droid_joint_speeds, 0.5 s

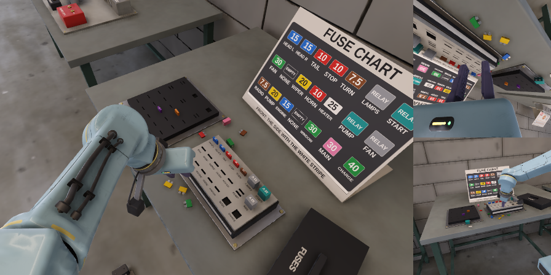R joints -68 11 -13 102 -42 67 -1, 371 355 86, 42 -4 -91, -69 64 -35, 26. Torso joints 312. Base. Camera 253 67 585, 37 51 -78, 82 -57 2

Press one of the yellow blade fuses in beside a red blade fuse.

[0.00, 0.03, 0.01, 0.23, 0.47, -0.67, 0.95, 0.64, 0.000, 0.000, 0.000, 0.000]
